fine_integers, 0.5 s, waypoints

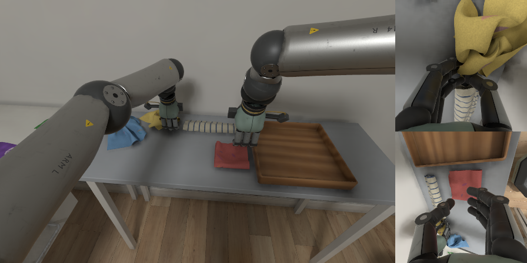R 602 -94 145, 34 0 -94, -94 0 -34, 24, tips 0 -22 145, 23 19 146, 0 20 147, -23 20 147. L 777 173 22, 19 0 -98, 98 -1 19, 0, tips 0 7 145, 23 1 144, 0 -10 149, -23 2 144. Base. Camera 140 7 550, 75 7 -66, 9 -100 0
60176,-9414,14496,-20307,20356,-3546,2420,0,-2186,14514,2303,1947,14627,0,2005,14651,-2303,1989,14675,77702,17264,2186,21403,21114,2052,0,0,672,14540,2303,66,14416,0,-1012,14929,-2303,190,14377,0,0,0

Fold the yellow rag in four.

60190,-9412,14494,-20308,20357,-3545,2404,0,-2161,14437,2303,1938,14624,0,2045,14612,-2303,1939,14674,76626,17332,4801,21425,21117,2232,0,0,-757,13813,2303,126,14399,0,479,14345,-2303,215,14343,16,-11,4
